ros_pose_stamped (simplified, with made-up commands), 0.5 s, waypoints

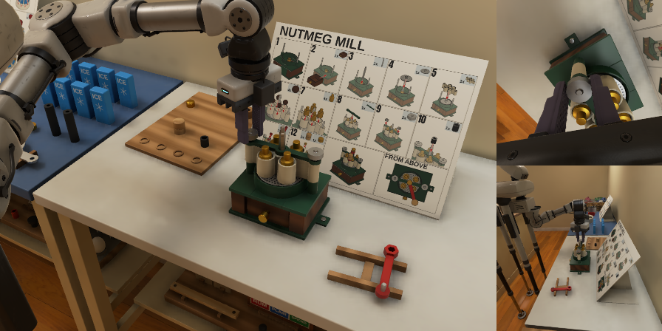R 600 -294 154, 0 0 -100, 89 -46 0, 26. Base. Camera -114 -543 645, 75 27 -60, 33 -95 -1
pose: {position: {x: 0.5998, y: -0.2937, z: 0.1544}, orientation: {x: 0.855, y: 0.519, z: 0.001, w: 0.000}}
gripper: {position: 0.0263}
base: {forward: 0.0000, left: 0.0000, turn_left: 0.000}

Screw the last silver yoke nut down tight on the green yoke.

pose: {position: {x: 0.5992, y: -0.2945, z: 0.1544}, orientation: {x: 1.000, y: 0.001, z: 0.001, w: 0.001}}
gripper: {position: 0.0002}
